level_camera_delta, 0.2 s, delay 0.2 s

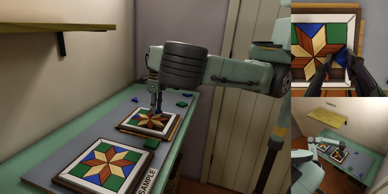R 49 354 753, 0 100 0, 39 0 92, 30. Base. Camera 1164, 1 37 93, 100 -2 0

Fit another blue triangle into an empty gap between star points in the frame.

R500502500500499500510
